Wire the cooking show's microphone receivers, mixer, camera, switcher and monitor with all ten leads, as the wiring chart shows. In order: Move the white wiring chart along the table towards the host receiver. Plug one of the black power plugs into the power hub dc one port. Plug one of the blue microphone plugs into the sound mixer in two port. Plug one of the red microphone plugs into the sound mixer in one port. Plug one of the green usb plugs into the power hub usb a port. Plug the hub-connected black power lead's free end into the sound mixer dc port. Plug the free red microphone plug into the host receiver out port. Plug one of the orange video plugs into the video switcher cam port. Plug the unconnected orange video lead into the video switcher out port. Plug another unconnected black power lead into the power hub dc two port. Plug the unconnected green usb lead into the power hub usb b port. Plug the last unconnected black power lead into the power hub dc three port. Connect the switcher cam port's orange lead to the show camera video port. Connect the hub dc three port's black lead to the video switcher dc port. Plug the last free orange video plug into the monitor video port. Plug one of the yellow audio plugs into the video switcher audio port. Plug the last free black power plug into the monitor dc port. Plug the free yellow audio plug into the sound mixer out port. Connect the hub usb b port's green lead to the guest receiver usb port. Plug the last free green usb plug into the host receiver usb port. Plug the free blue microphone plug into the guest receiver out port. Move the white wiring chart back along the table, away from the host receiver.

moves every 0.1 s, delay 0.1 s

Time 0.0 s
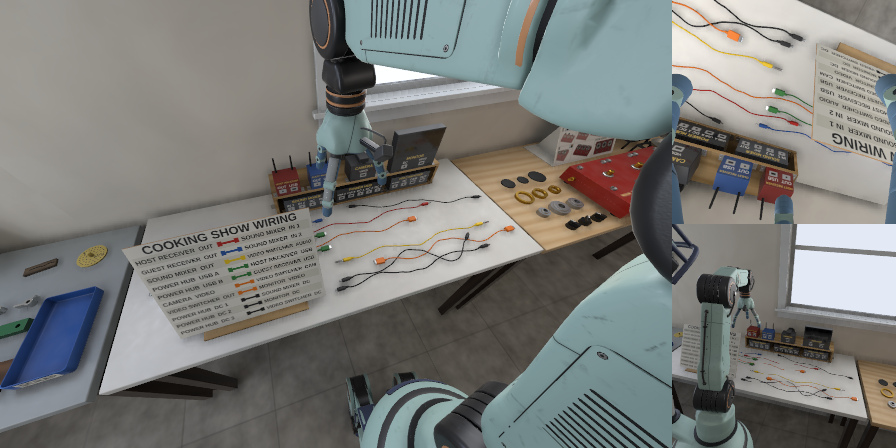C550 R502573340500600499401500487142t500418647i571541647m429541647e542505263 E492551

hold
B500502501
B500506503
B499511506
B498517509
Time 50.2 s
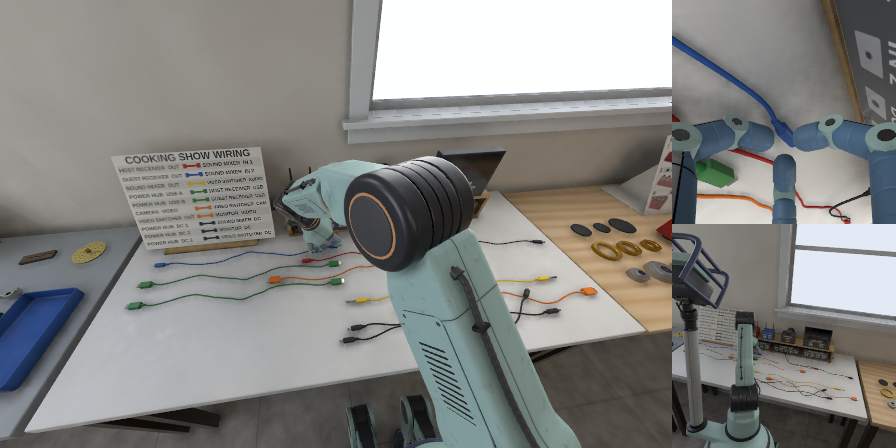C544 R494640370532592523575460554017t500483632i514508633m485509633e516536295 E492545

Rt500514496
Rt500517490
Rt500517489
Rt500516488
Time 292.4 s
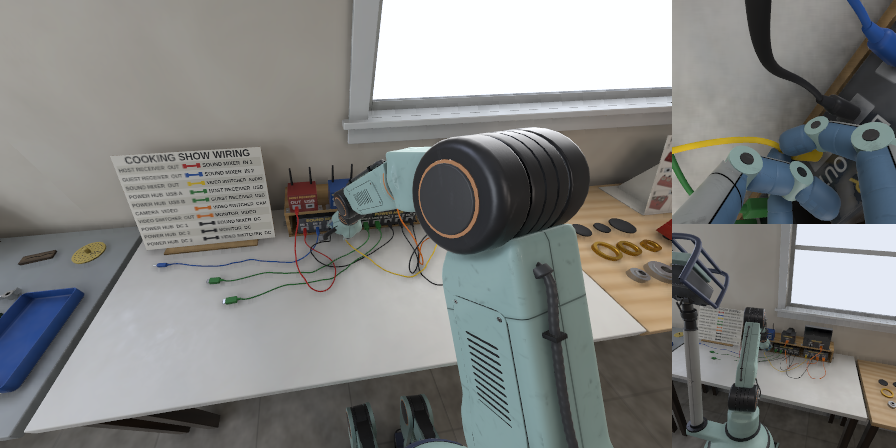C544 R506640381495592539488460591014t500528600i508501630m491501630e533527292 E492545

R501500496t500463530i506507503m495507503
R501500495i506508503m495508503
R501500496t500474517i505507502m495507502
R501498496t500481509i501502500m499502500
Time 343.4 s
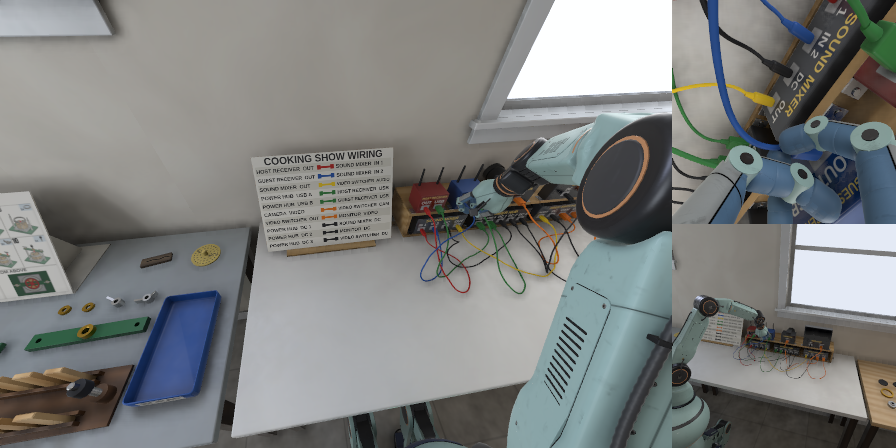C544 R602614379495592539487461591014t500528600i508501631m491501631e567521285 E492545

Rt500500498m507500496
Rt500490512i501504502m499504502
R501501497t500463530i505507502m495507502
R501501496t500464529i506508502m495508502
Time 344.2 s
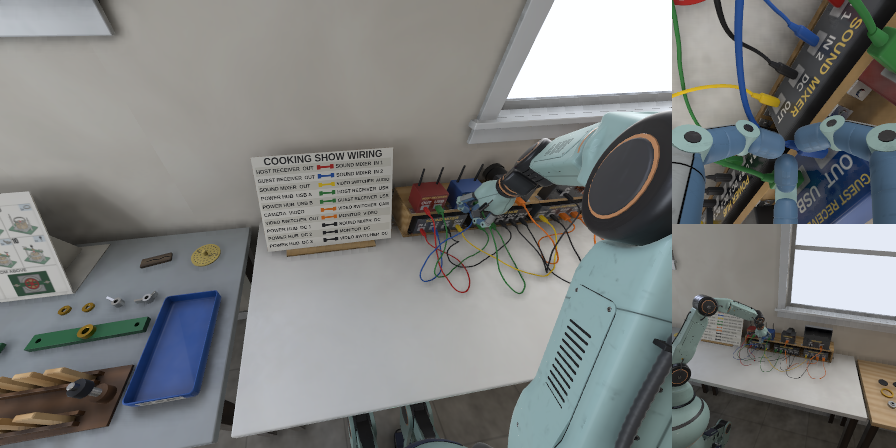C544 R603612377495592539487461591016t500485632i514509633m486510633e566520283 E492545

R495475480t500493503m502497500
R489473471t500503499
R475477473t500506498m501499500
R461484480499500500500t500506498
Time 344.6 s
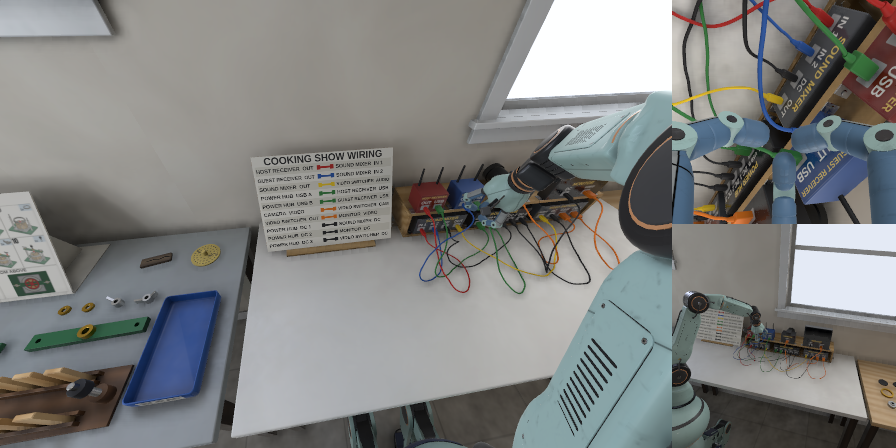C544 R597602367495592539487461591015t500482634i513508632m487507633e559512272 E492545

R454489486498500500500
R452491490
R450492493t500501500
R450493495499500501500
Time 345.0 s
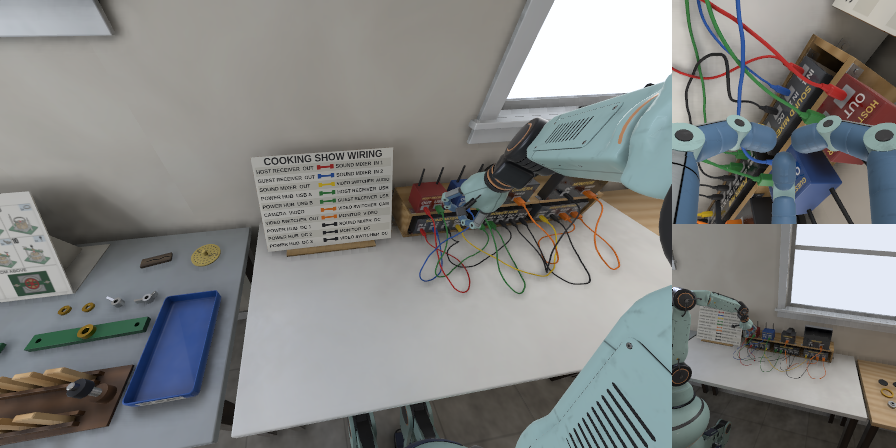C544 R576597362496592538487462592013t500485633i513508632m488507633e551508261 E492545

R450494497498500501500
R450495497
R450495498
R449495499
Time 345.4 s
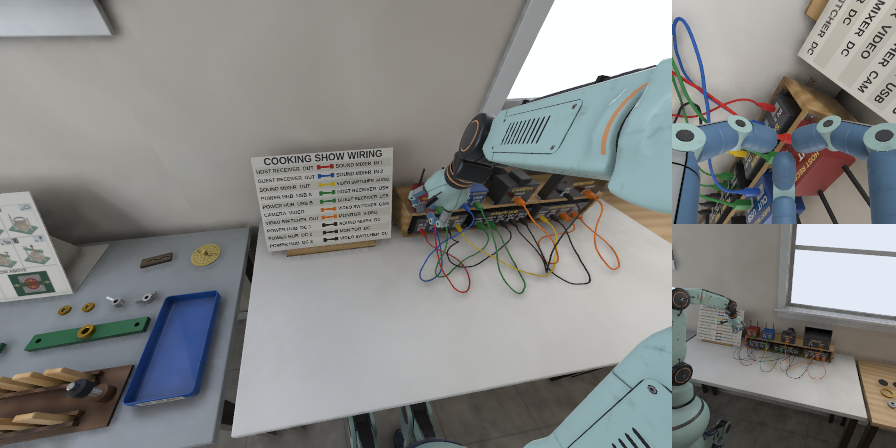C544 R553595361496593536488464592013t500486633i513508632m488507633e548507256 E492545

R450495501
R450496501499499501500
R450497501
R449496502499500501500
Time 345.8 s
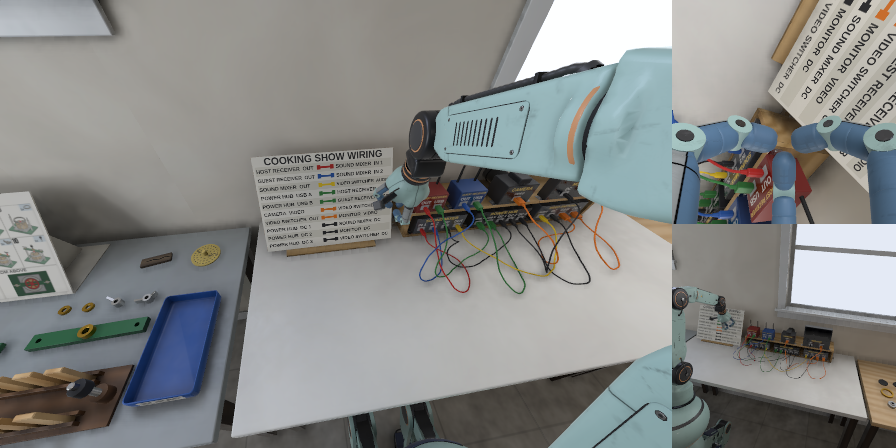C544 R531593361496593535487464593013t500486633i513508632m488507633e547507257 E492545

R449496502
R450497502
R454497502
R461497502499500500500
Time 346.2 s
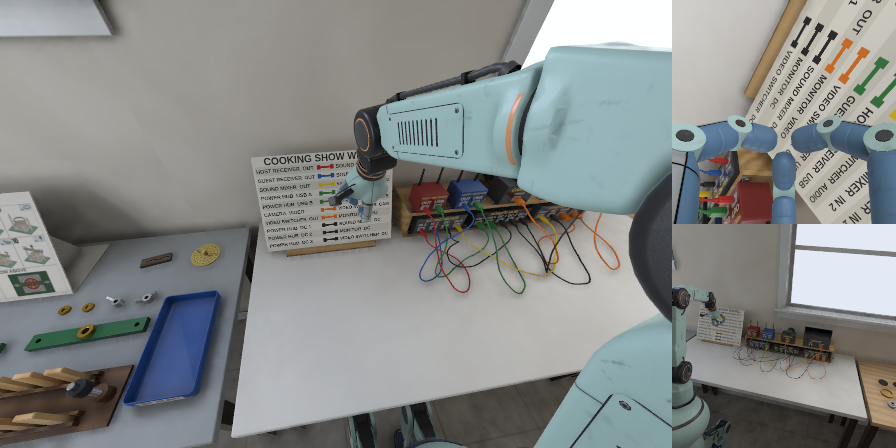C544 R510592362496594535487465593013t500486633i513508632m488507633e543509262 E492545

R477498501
hold
hold
R501500500
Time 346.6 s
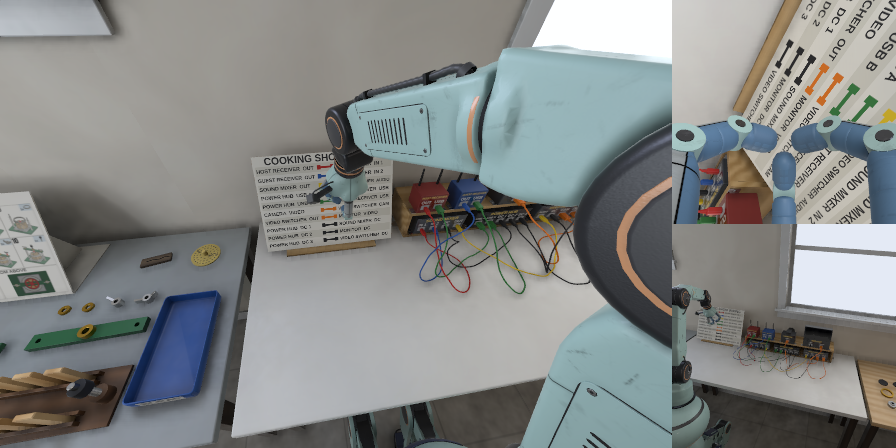C544 R504591362496594534488466593013t500486633i513508632m488507633e541510265 E492545

hold
R500496500e500496499
R500489500e500490499
R500482500e500483499
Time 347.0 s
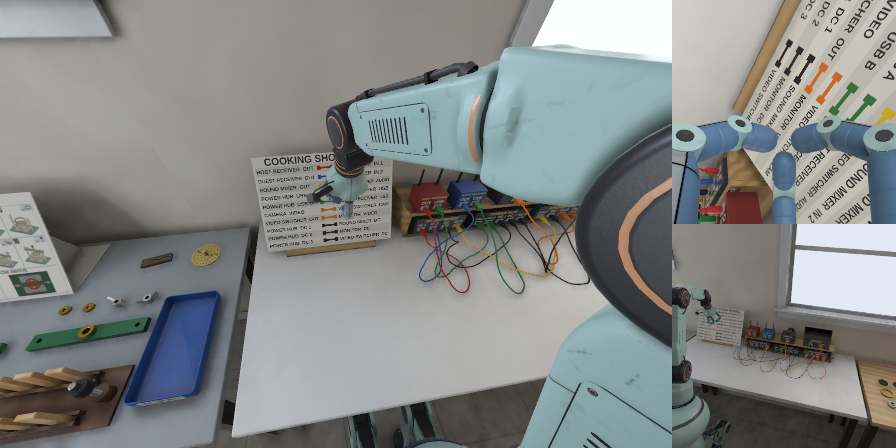C544 R504591363496594534487466593013t500486633i513508632m488507633e541509265 E492545

R500478501e500480499
R500474501e500479498
R500476500e500479499
R500477500e500479499
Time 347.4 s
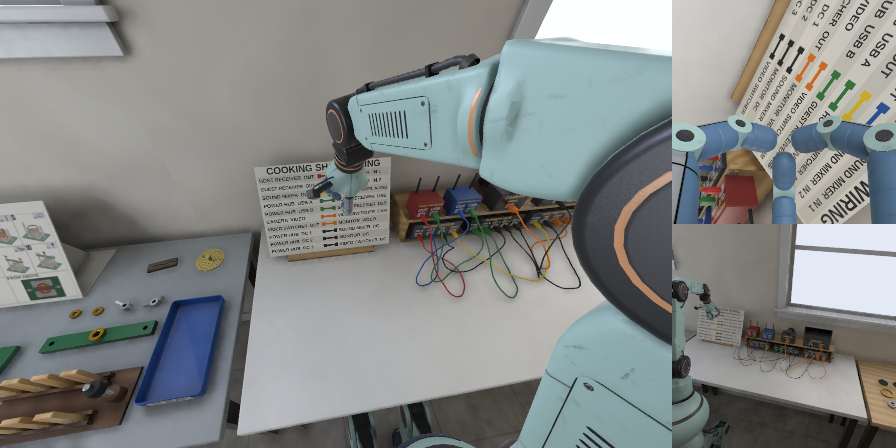C544 R504589364496594534487466593013t500486633i513508632m488507633e541509265 E492545

R500479501e500479500
R500478501e500478500
R500480500e500478500
R500480500e500478500
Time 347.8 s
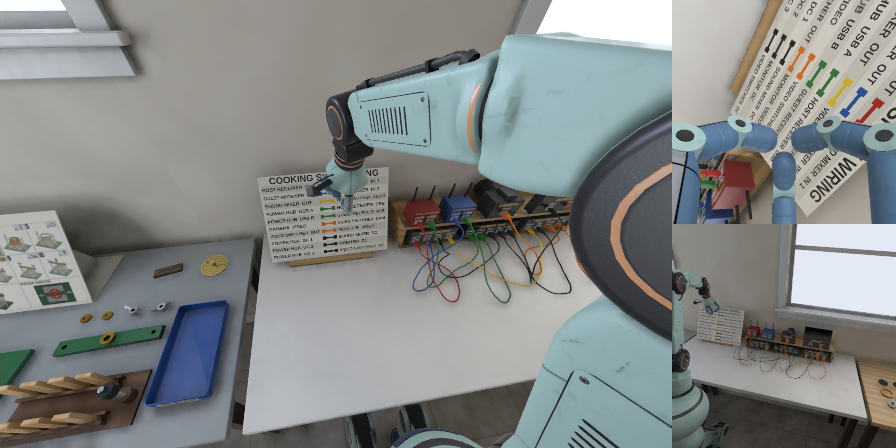C544 R504588364496594534487466593013t500486633i513508632m488507633e541509265 E492545

R500480500e500477500
R500480500e500476500
R500484500e499475501
R500492500e499479502
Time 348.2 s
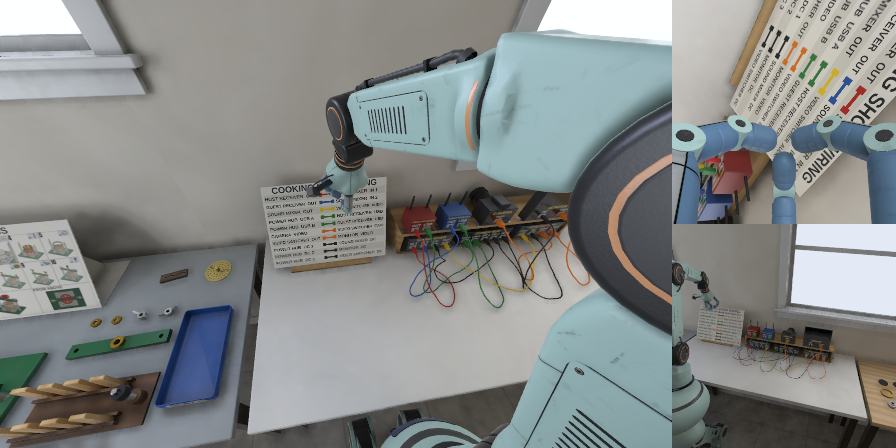C544 R503589365496594534488466593013t500486633i513508632m488507633e541508266 E492545

R500498500
hold
hold
hold
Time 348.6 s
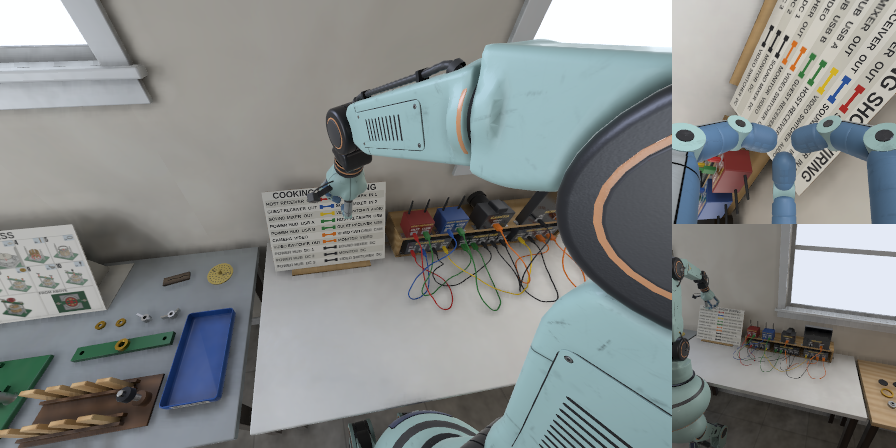C544 R504592365496594534488466593013t500486633i513508632m488507633e540508267 E492545

hold
Rt500499500i500500501
Rt500491507i508504508m492505507
Rt500470515i527515516m473516516
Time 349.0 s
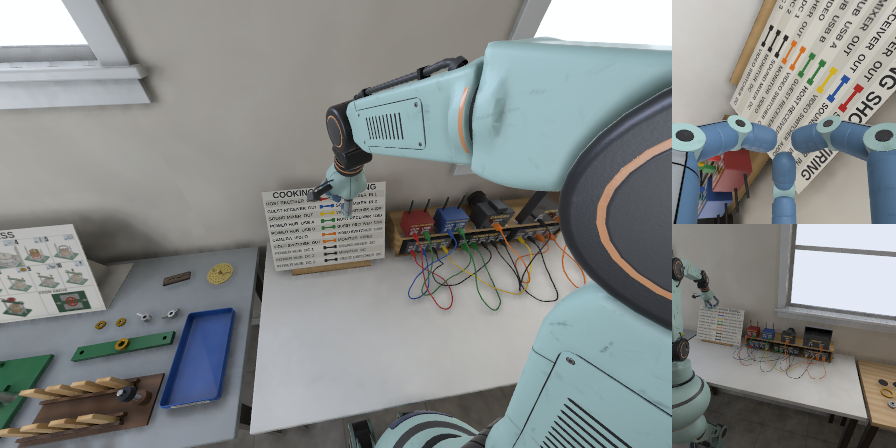C544 R504592365496594534488466593016t500484634i514508634m486508634e540508267 E492545

Rt500448515i547527515m453527515
Rt500445507i548528507m452528507
Rt500460499i535520499m465520499
Ri517510496
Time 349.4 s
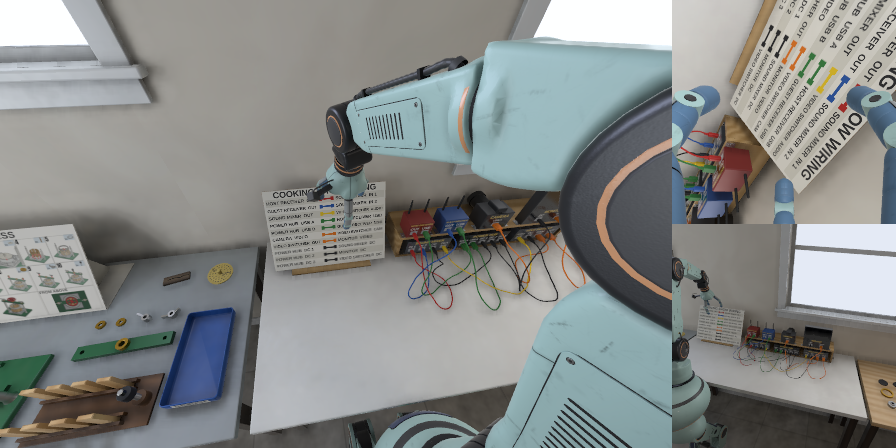C544 R504592365496594534488466593133t500424649i564537649m436537649e540508267 E492545

Rm493504498
hold
R499500502t500507500i495497499m505497499
R495501513t500513500i490494500m510494500
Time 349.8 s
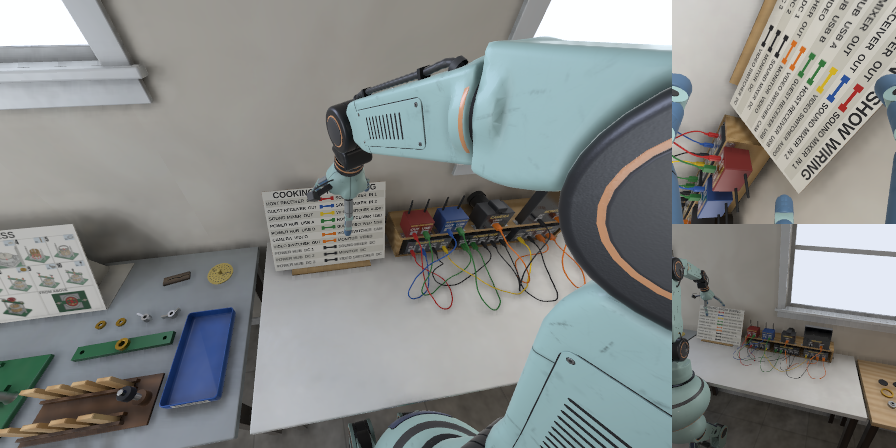C544 R503592365496594534488466593142t500419647i569540647m431540647e540508267 E492545

R491503524500499500500i490494500
R489504530t500509499i490494499m509495499
R489503530t500506499i490495499m509495499
R489502530t500505500i490494500m509495500
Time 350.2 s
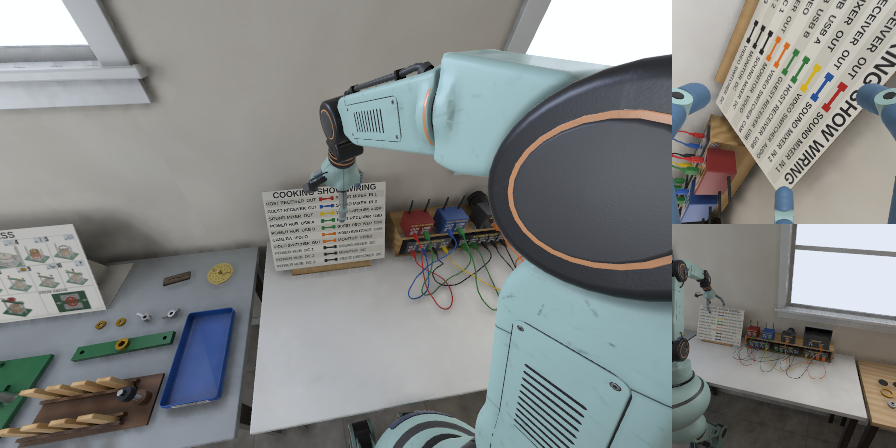C544 R499593377496594533487466593114t500433647i555532646m444533647e536513278 E492545

R489503530t500505500i489494500m510494500
R489503530t500507500i489493500m511494500
R489504530t500508500i489494500m510494500
R490506529t500509500i489494500m510494500
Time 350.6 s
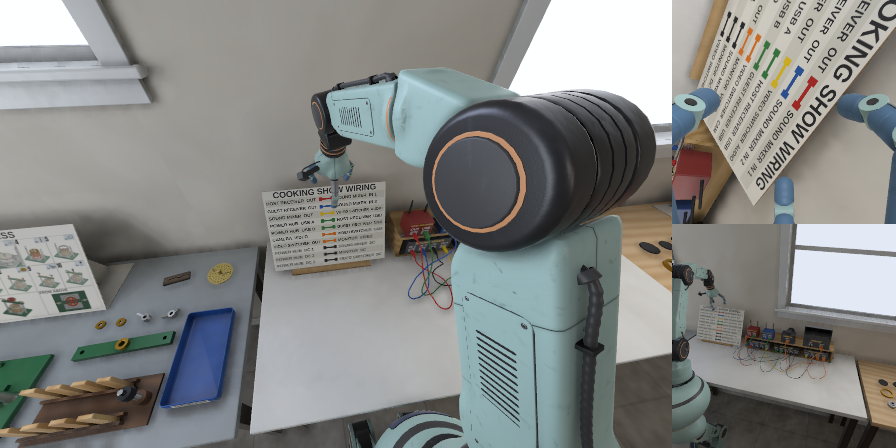C544 R494594390496594533487467593090t500441647i543525646m455526647e531521290 E492545

R491508529501500501500t500508500i490494500m510494500
R492512528t500508500i490494500m510494500
R494515526t500508500i490494500m510494500
R495514521501499500500t500512500i490494500m510494500
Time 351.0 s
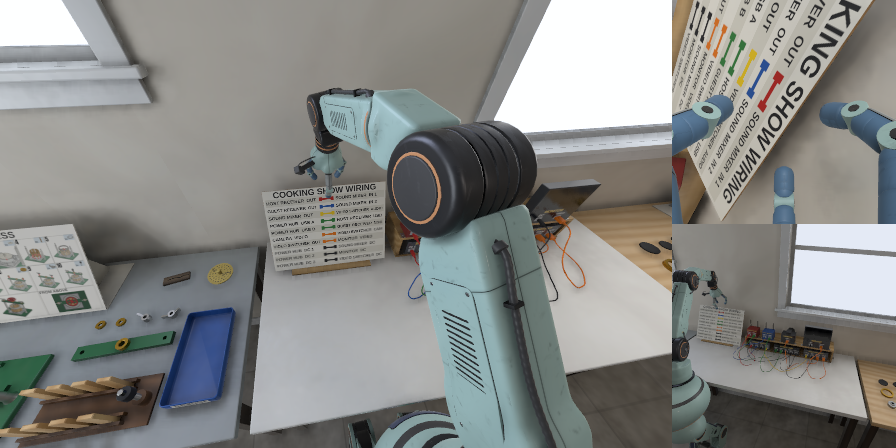C544 R491599402495594533487466593066t500451647i531518646m467519647e527531301 E492545

R497512515t500512500i496498500m509495500
R499506507t500512500i496498500m505497500
Rt500512500m503498500
Rt500503499i495497498m505497498
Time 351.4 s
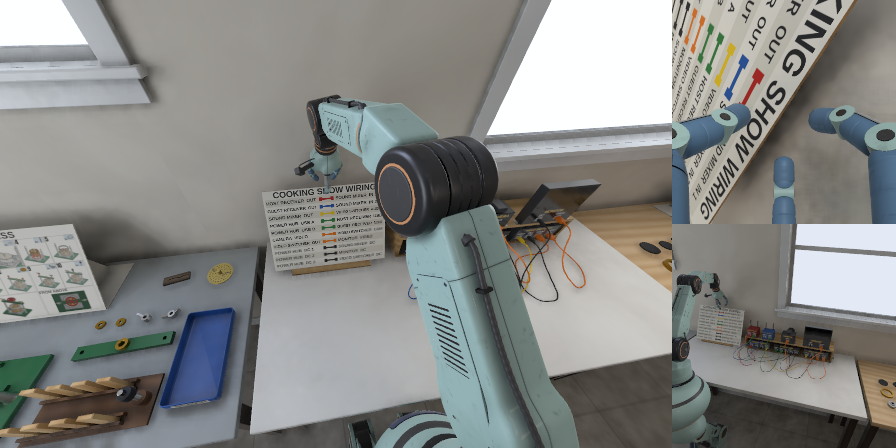C544 R490603406495594534486466593046t500466647i525515647m474515647e525534304 E492545

Rt500510497i485491494m515491494
R499503501t500504499i496498499m504498499
R499512503t500512497i489494496m511494496
R499520504t500499501i508505503m492505503
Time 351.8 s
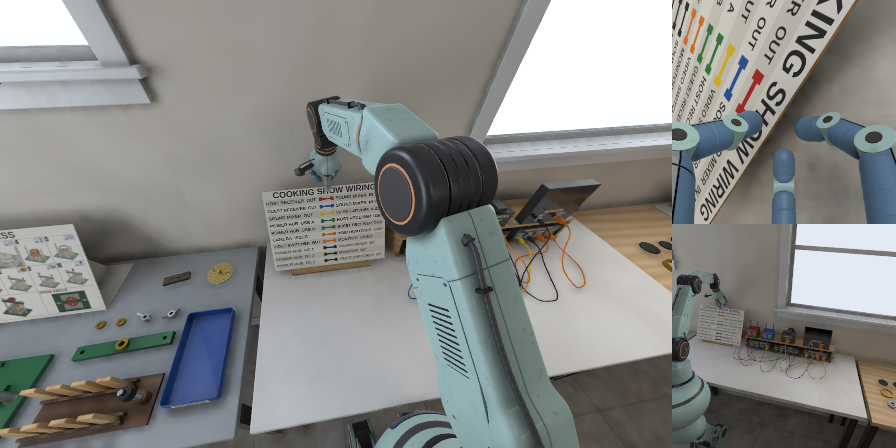C544 R490605407495594534486466593027t500474645i516510644m483510644e525535305 E492545

R500520503t500498502i508504503
R500515501
R500508499t500498501
hold
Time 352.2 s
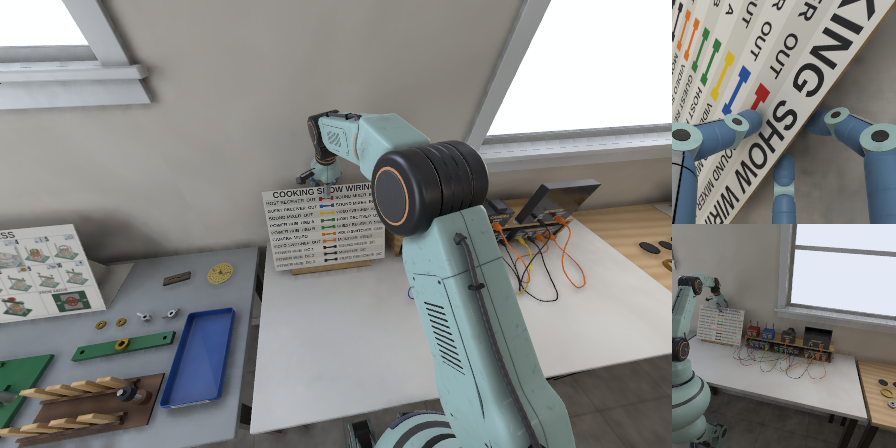C544 R490611407495594534486466593039t500472647i524513646m476514646e525537306 E492545

hold
hold
R500499497499500500500i496498500m504498500
R501498493497500500500
R502496489496500499500i496498500m504498500
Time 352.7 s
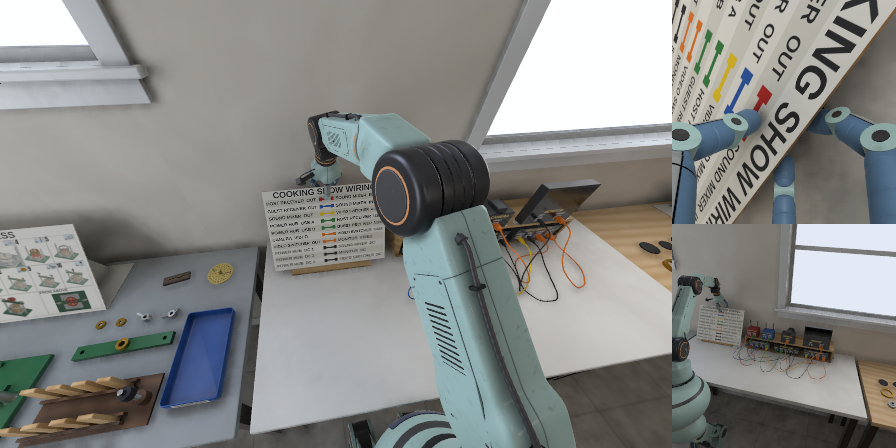C544 R490611406495595532486468594036t500471646i522512647m478513646e525536306 E492545

R502494486494500499500i496498500m504498500
R502493485493500499500i496497500m504497500
R503493484493500499500i496497500
R502493484493500499500i495496500m504497500
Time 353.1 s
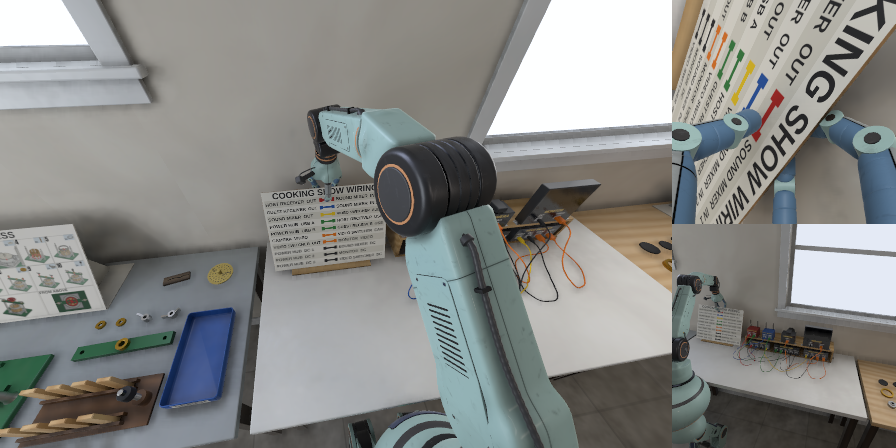C544 R491608399496597523486477596031t500472646i518511647m482511647e526534304 E492545

R502493484492500499500i495496500m504497500
R502494485492500499500i495496499m504497500
R503495484492500499500i494496499m504497500
R503495483492500498500i495496499m505497500
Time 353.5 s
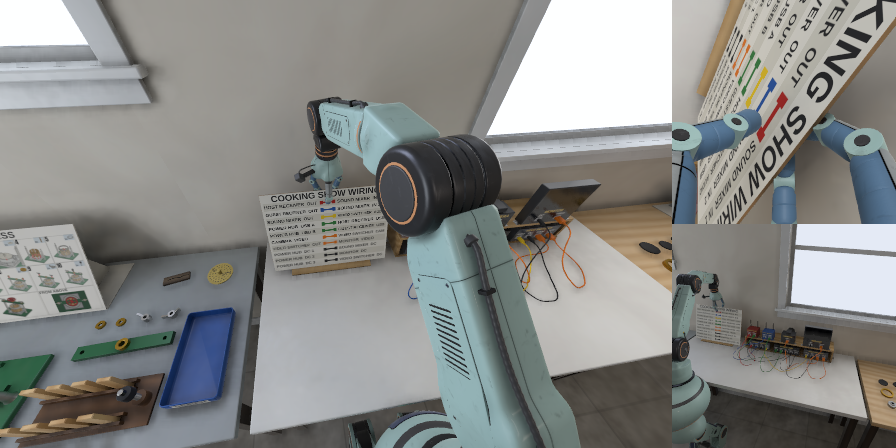C544 R492606392497599512486488598024t500472646i513508647m486508647e526533304 E492545

R503495484492500498500i495497500m505497500
R502496486493500499500i495497500m505497500
R502497489494500499500i495497499m505497499
R501498494496500500500i495496499m505497499
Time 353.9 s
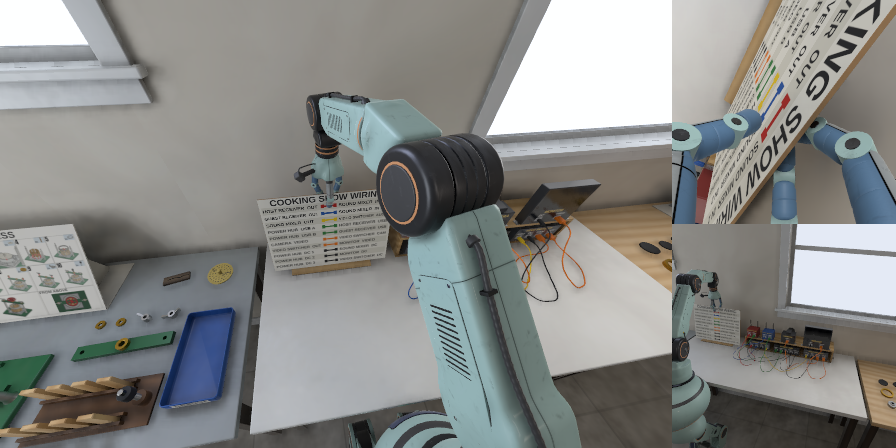C544 R493604385500600502485498599016t500472646i508505647m491505647e526533304 E492545

R500499498498500500500i495497499m505497499
Rt500505499i494496496m506496496
Rt500513495i485491489m515491489
Rt500504500i497498499m503498499
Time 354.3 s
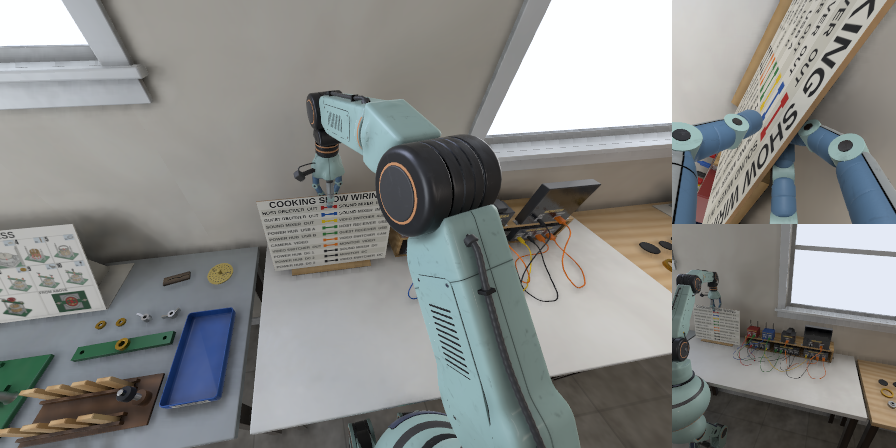C544 R493603385500600500485500599007t500477645i506501646m494501645e526534304 E492545

Rt500502502m503501501
Rt500499503i498502502m502502502
Rt500503501
Rt500505500i497499499
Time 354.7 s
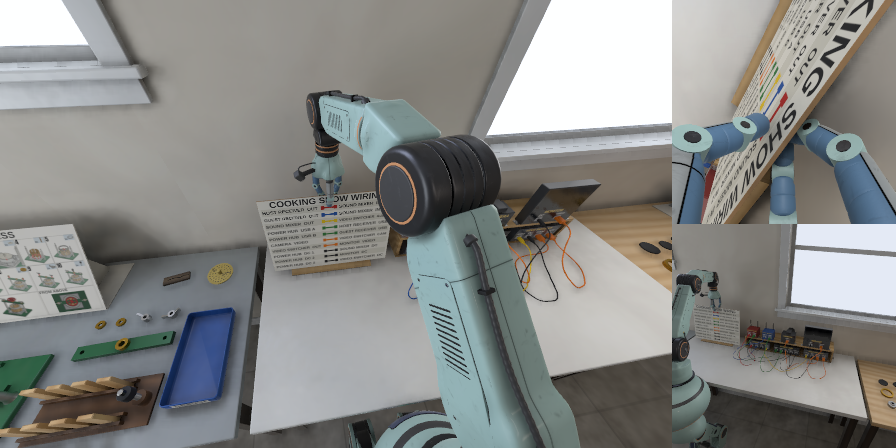C544 R493603385500600500485500599007t500479647i507503648m493503648e526534304 E492545

Rt500505500
Rt500505500
Rt500505500
Rt500505500
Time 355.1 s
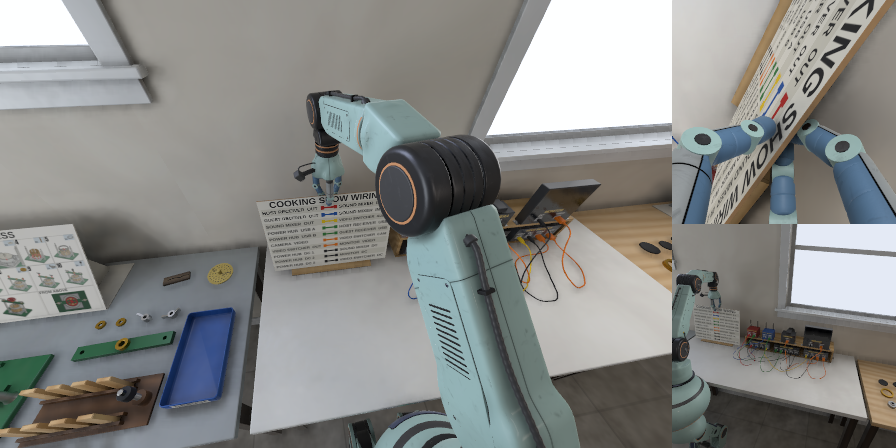C544 R493603385500600500485500599003t500485647i506503648m493503648e526534304 E492545

Rt500506497i488494493m512494493
Rt500513492i479488485m521488485
Rt500520487i471483475m529483475
hold
Ri472485477m528485477
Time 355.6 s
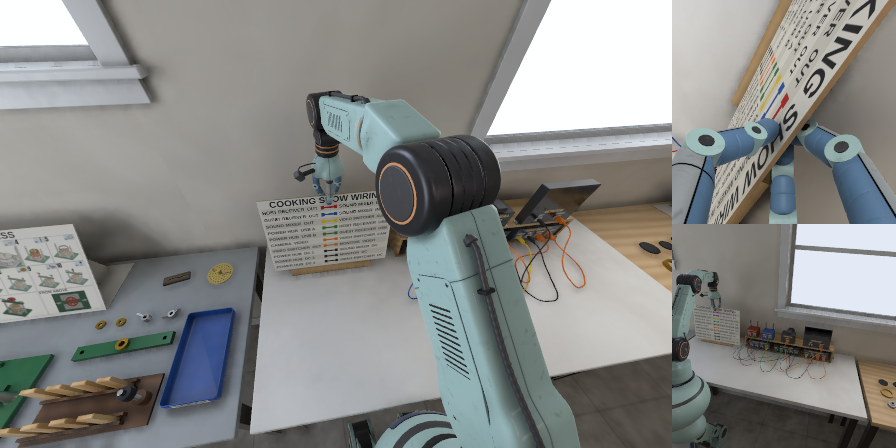C544 R493604385500600500485500599000t500488646i505502647m495502647e526534304 E492545

Rt500519489
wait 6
R501491496
R502482491
R503477482
R503476474
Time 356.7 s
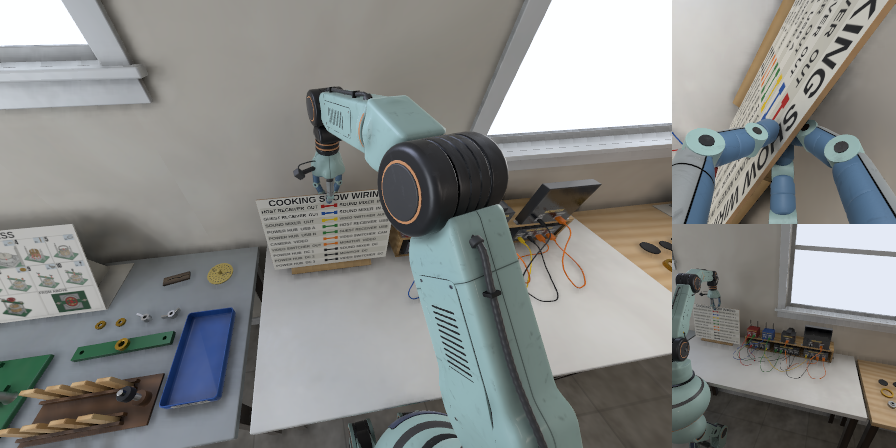C544 R494599382499600500485500599000t500488646i505502647m495502647e527529300 E492545

R505481467
R506489462
R506495459
R506497459
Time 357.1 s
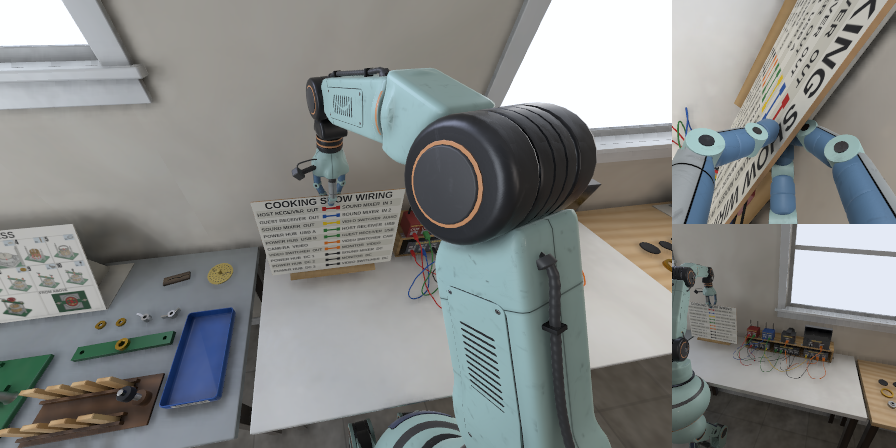C544 R496593367499600501485499599000t500488646i505502647m495502647e532518286 E492545

R506497459
R506497459
R506497459
R507497460
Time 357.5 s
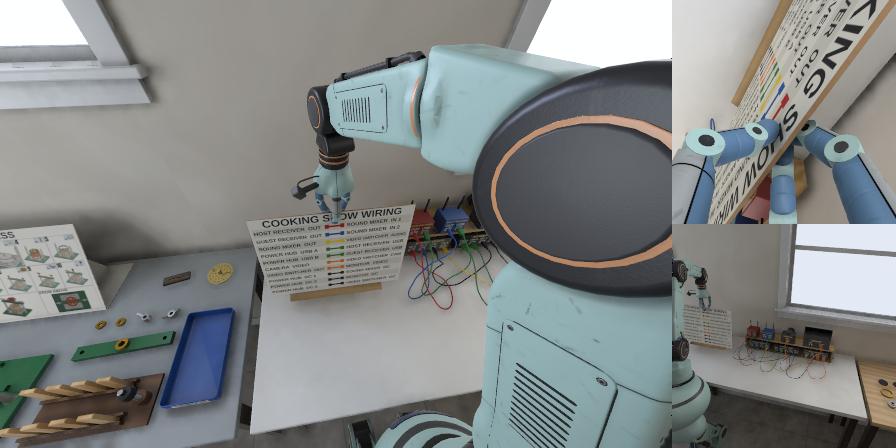C544 R498592349499600501485499599000t500488646i505502647m495502647e538510270 E492545

R508497460
R509497459
R510498460
R512498461
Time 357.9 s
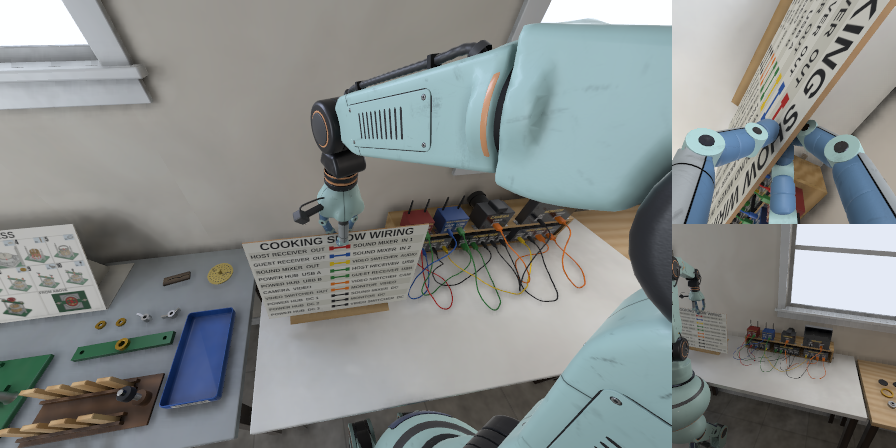C544 R501592331499600501485499599000t500488646i505502647m495502647e545505256 E492545

R515498462
R518499463
R522500465
R525500468
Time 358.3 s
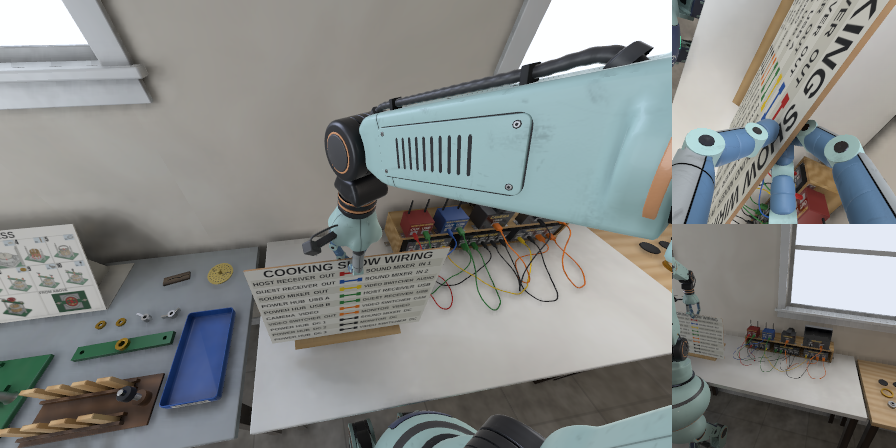C544 R508592314499600501485499599000t500488646i505502647m495502647e554504241 E492545

R530500474
R535501479
R537502483
R538503486
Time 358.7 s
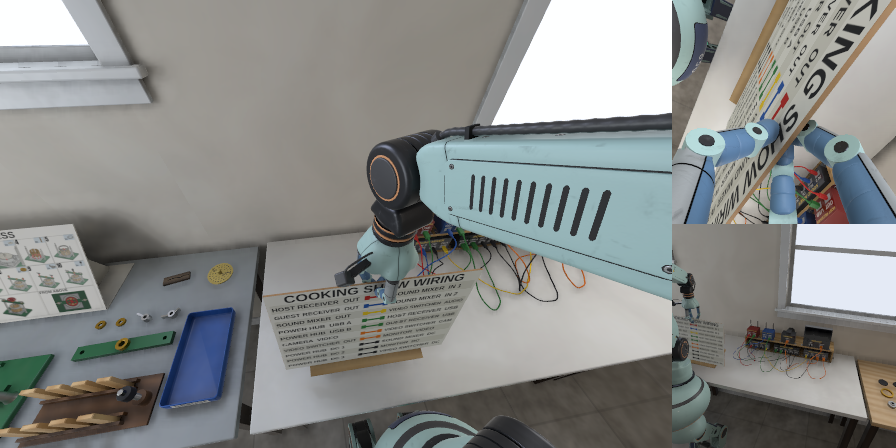C544 R522593303499600500485499599000t500488646i505502647m495502647e559505225 E492545

R535506489
R530508492
R523510495
R515511498
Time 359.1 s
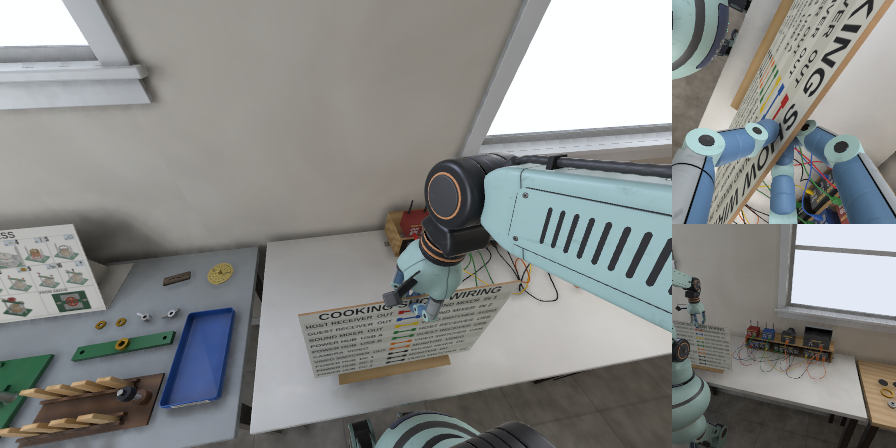C544 R536596298499600500485500599000t500488646i505502647m495502647e555506217 E492545

R509510500
R506508501
R503504501
R501500500
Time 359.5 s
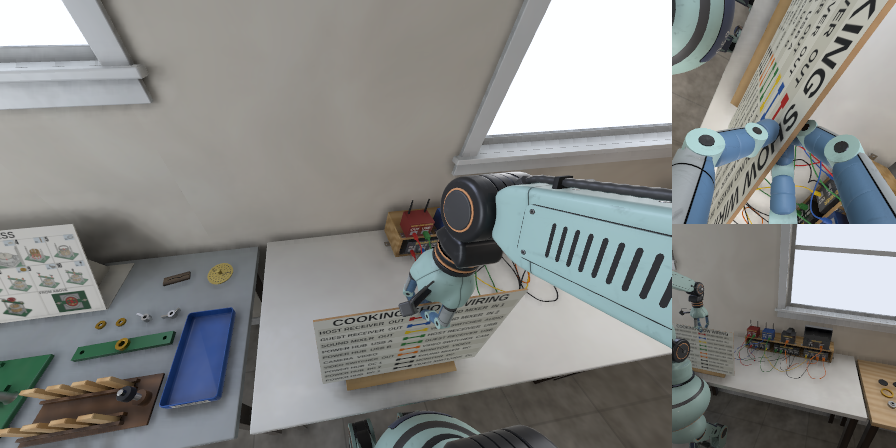C544 R540601298499600500485500599000t500488646i505502647m495502647e553506218 E492545

hold
hold
R500500500
R500502500
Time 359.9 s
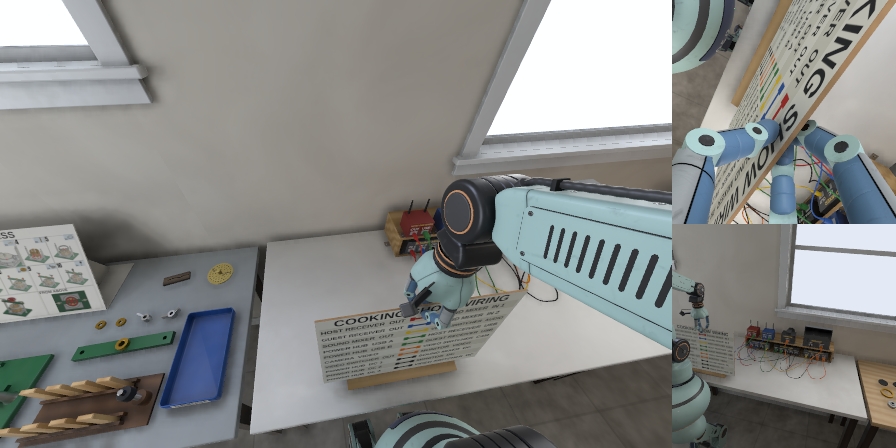C544 R540601298499600500485500599000t500488646i505502647m495502647e553506218 E492545

R500504500
R500505500
R500505500
R500498500
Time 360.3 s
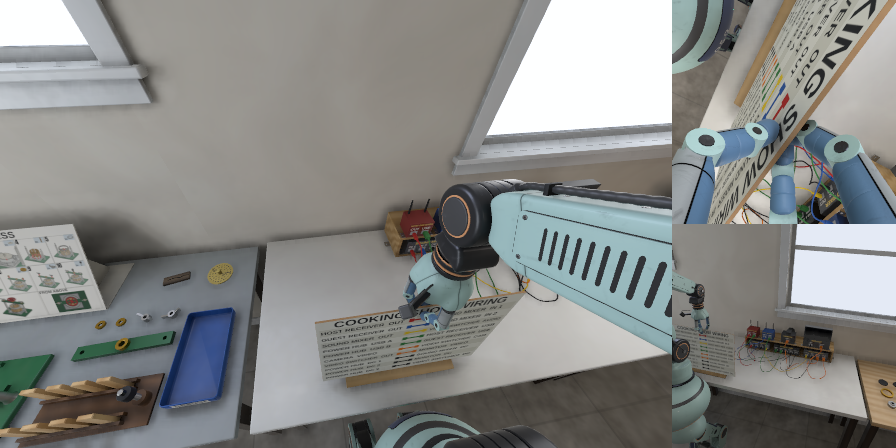C544 R540603298499600500485500599000t500488646i505502647m495502647e553506219 E492545

hold
hold
hold
R500499500
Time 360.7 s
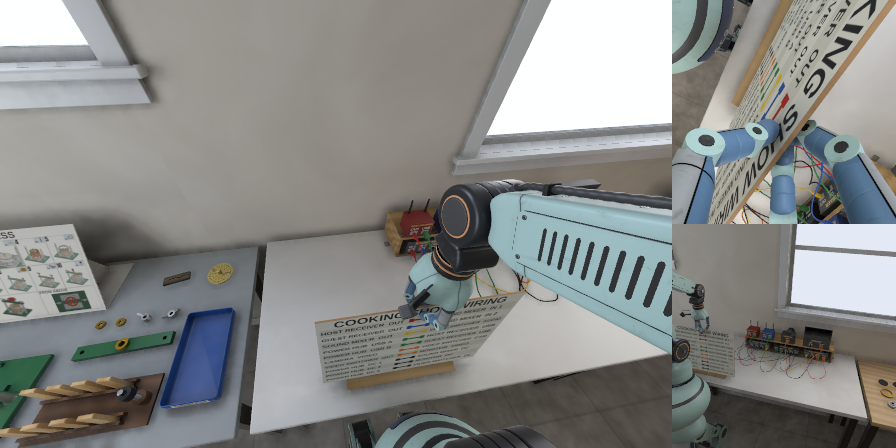C544 R540603298499600500485500599000t500488646i505502647m495502647e553506219 E492545

hold
R500500500t500516491i475487481m525487481
R500501505503500500500t500507496i489494493m511494493
R499502511506500500500t500499500i501500500m499500500
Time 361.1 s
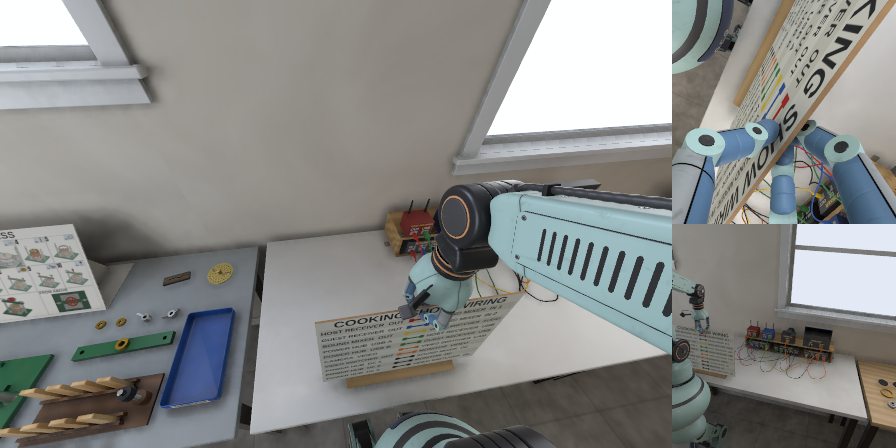C544 R540603298499600501485499599000t500487646i505502647m495502647e553506219 E492545

R498503515507500501500t500497500i502501500m498501500
R498505518508501501500t500496500i504502500m496502500
R498506518509501501500t500485500i515509499m485509499
R498507517510500501500t500482500i520512498m481512498
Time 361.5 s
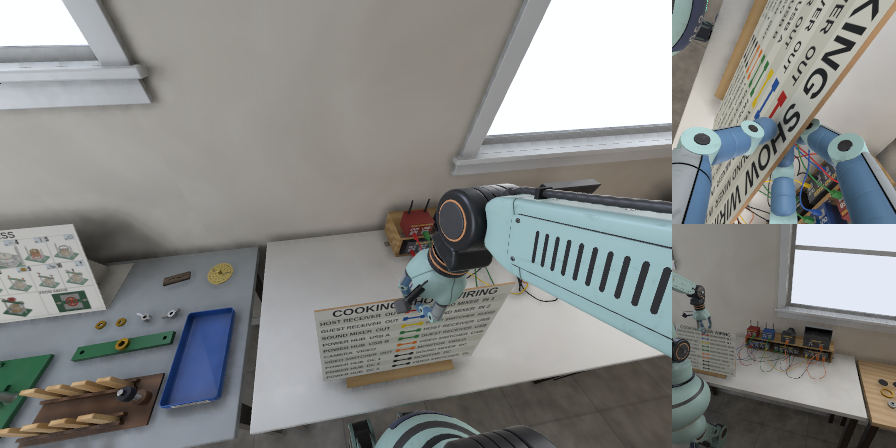C544 R540605306499599512486488598007t500483646i508504648m492504647e553506220 E492545

R498508517510500501500t500490501i520512498m480512498
R497508517509500502500t500500501i515509498m485508498
R497508517509500502500i509505498m491505498
R498508515508500501500t500503500i504502499m496502499
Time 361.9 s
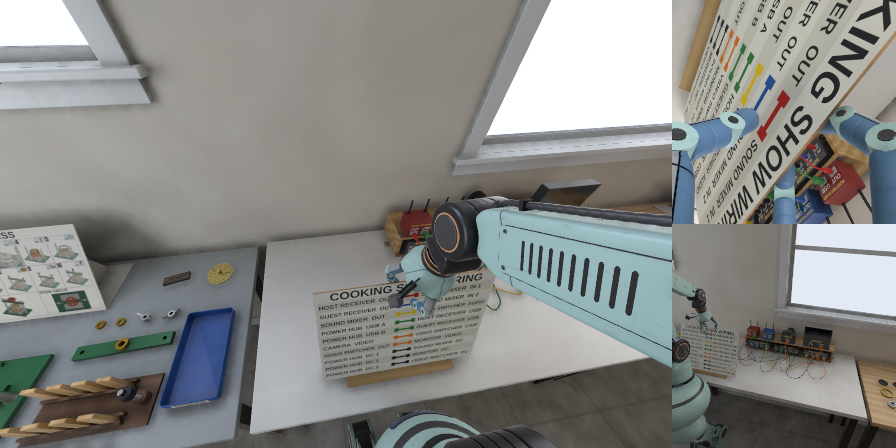C544 R538608314496597525487475596048t500472647i529517645m471517645e552505223 E492545

R498506512507500501500i500499500m499500500
R499504508505500501500i498498501m502498501
R500500505i496497501m504497501
R500495503501500500500i494496502m506496502
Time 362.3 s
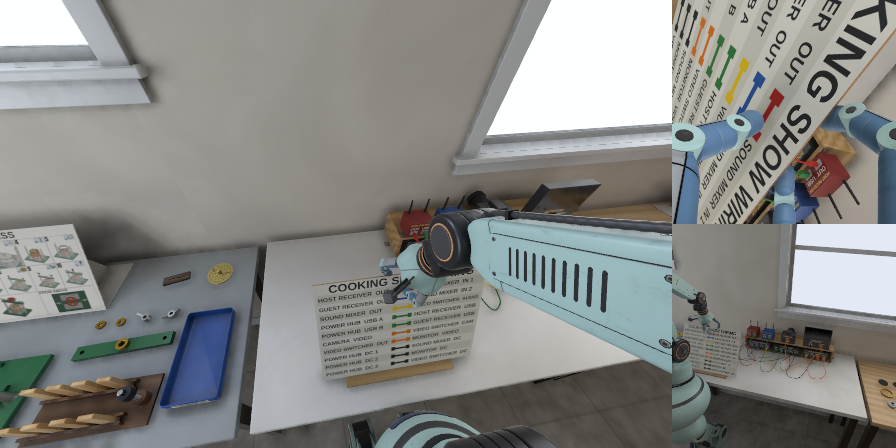C544 R538610319495594533487467593048t500473647i530517645m470518645e552505225 E492545

R499488502i494497501m506496501
R499483502
R500474499
R501466495
